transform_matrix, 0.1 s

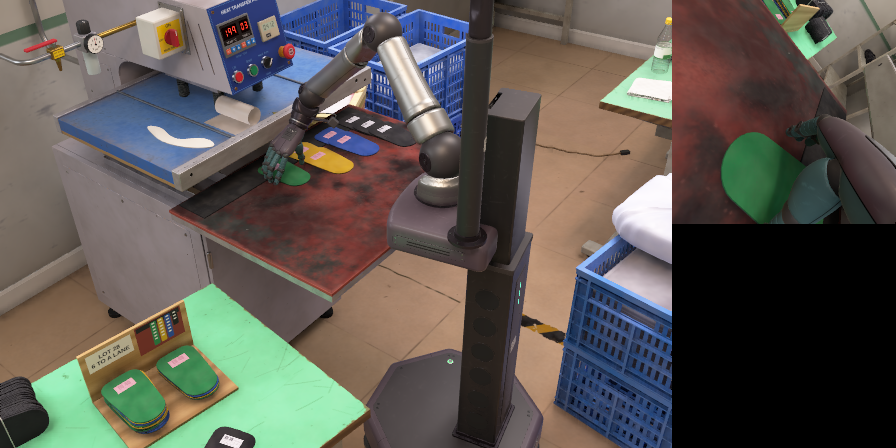R 573 -88 159, 16 -1 -99, 14 99 1, 96, tips 15 -18 120, 21 109 123, 4 112 122, -13 112 119, -28 109 99. Base. Camera -477 1481 1296, 41 -71 -58, -88 -47 -5
matrix: -0.978 0.138 0.157 0.573 0.139 0.990 -0.008 -0.088 -0.157 0.014 -0.988 0.159; gripper: 0.096; thumb: 0.015 -0.018 0.120; index: 0.021 0.109 0.123; middle: 0.004 0.112 0.122; ring: -0.013 0.112 0.119; little: -0.028 0.109 0.099
base: 0.000 0.000 0.000

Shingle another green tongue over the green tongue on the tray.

matrix: -0.978 0.138 0.157 0.571 0.139 0.990 -0.008 -0.086 -0.157 0.014 -0.988 0.171; index: 0.021 0.114 0.120; ring: -0.013 0.113 0.119; little: -0.029 0.110 0.098
